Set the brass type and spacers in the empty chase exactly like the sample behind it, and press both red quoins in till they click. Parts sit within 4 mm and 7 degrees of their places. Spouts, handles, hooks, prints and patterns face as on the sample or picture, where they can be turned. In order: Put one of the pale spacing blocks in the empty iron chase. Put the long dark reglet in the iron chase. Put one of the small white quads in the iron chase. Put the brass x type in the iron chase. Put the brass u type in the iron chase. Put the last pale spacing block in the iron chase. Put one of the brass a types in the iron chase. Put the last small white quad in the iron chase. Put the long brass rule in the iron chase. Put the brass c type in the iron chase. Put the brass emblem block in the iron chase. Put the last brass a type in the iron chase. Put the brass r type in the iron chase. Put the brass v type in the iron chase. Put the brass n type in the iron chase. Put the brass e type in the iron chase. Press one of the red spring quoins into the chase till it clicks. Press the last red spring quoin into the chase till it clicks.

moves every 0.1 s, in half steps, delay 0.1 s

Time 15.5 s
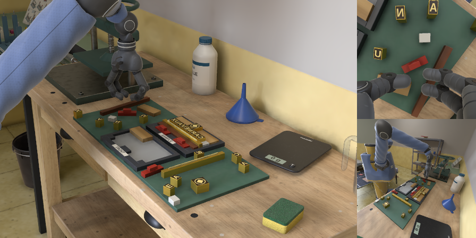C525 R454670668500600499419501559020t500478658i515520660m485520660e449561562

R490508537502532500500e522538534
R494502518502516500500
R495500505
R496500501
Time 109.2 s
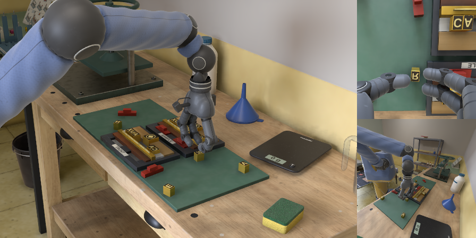C525 R513673581499600500451499587021t500478658i515521660m485521660e446564494

hold
hold
hold
R498506500
R500514502
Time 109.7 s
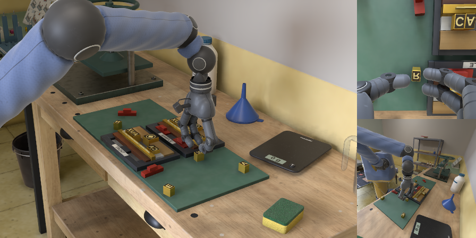C525 R514673580500600500451500587021t500478658i515521660m485521660e447564494

R500518502
R500516500t500505501i500496500m500496500
R498510498t500506501i500495500m500495500
R498506498t500506500i500495500m500495500
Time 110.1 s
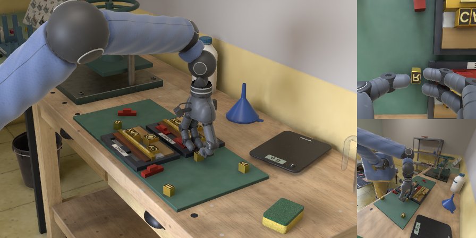C525 R514677581500600500451500587017t500480659i515519660m485519660e449566494

Rt500501500i500495500m500495500
Rt500499500i500499500m500499500
R498498500t500501499i500498499m500498499
R498496498t500503498
R498494498i500498499m500498499
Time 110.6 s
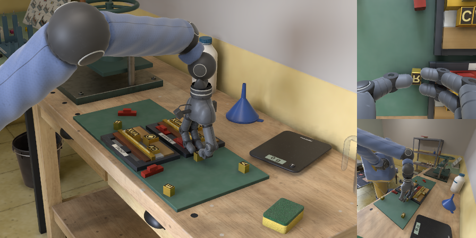C525 R514677581500600500451500587012t500482659i515516660m485516660e449566494

R498492498
Rt500503499i500497499m500497499
hold
Rt500504498m500496498
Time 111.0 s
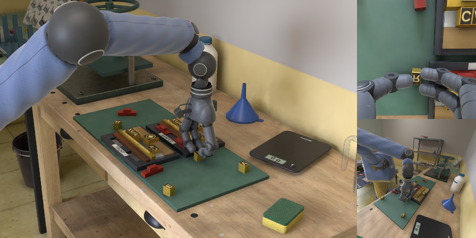C525 R514677581500600500451500587011t500482659i515516660m485516660e449566494

Rt500505497i500496498
R498494498
R498488500
R498480500
R496464501
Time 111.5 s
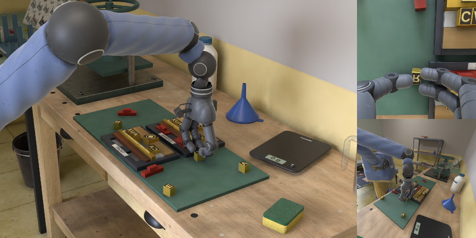C525 R514676581500600500451500587011t500482659i515516660m485516660e448565494

R492450500
R477448505t500506497i500495498m500495498
R453456511498498498500m500495497
R417466521498496500500t500507496i500494497m500494497
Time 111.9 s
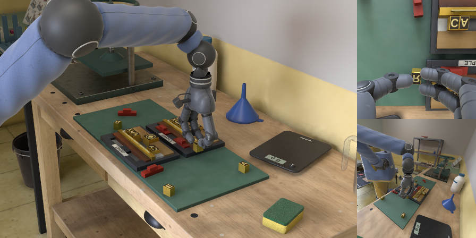C525 R511667582500600500451500587011t500482659i515516660m485516660e443560494

R386476530498494500500
R376490532498494500500e484490485
R384502531498494502500e492494492
R407510523498496502500
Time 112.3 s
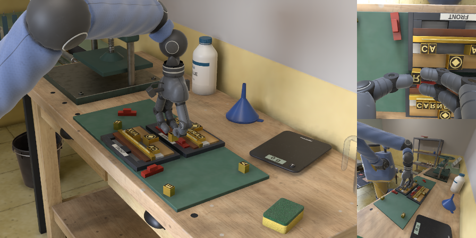C525 R489664587501600498448502585011t500482659i515516660m485516660e439557491

R430512518
R457508510500498502500
R479504505
R490500502
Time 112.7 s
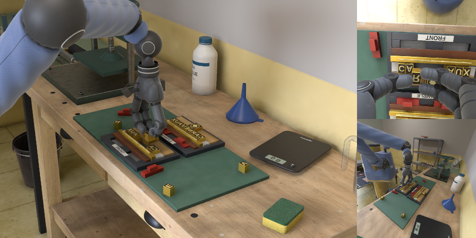C525 R477667591501600498446503584011t500482659i515516660m485516660e439557491

R494500501500500502500
hold
R498498498
hold
